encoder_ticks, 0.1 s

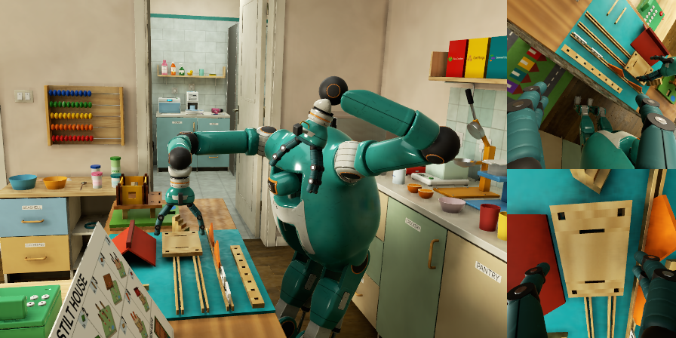R joints 101 40 -71 86 -91 91 89, 520 -51 71, 0 -1 -100, -93 38 0, 124, tips 0 -71 146, 12 69 147, -12 70 147. L joints 131 113 -76 122 -58 89 -35, 366 318 316, 30 -23 -92, 16 -94 29, 126, tips 0 75 145, 12 -73 147, -12 -73 147. Torso joints 443. Base. Camera 1092 1226 578, -54 -81 -21, -84 55 3
3197,2504,1236,3024,1018,3086,3064,124,0,-71,146,12,69,147,-12,70,147,3533,3335,1180,3441,1384,3062,1653,126,0,75,145,12,-73,147,-12,-73,147,443,0,0,2048

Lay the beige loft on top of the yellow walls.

3182,2496,1228,3022,1003,3070,3056,124,0,-71,146,12,70,146,-12,70,146,3533,3335,1180,3441,1385,3061,1653,126,0,75,145,12,-74,147,-12,-74,147,443,0,0,2048
